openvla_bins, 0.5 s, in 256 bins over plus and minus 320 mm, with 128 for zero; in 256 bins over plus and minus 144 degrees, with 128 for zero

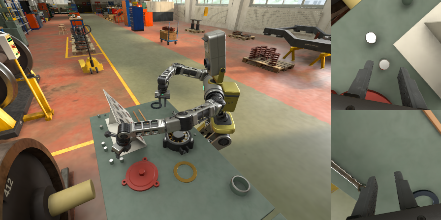R -21 -38 1183, -1 82 58, -100 -5 7, 28. L -251 245 858, -28 70 66, 45 -52 73, 40. Base. Camera 774, 0 -82 -58

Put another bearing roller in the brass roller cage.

128 128 128 128 128 128 65 126 129 130 128 128 128 93 128 128 128
